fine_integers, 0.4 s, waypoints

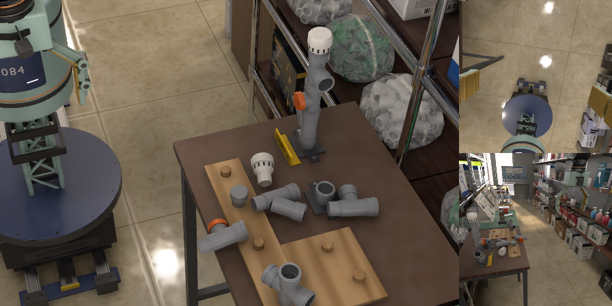R 634 9 311, 0 0 -100, 0 -100 0, 176. Camera 1746 9 1309, -65 23 -72, 32 95 2
63361,874,31110,31415,2,-1,17598

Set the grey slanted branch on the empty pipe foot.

63571,1996,30591,31410,419,-9,13592
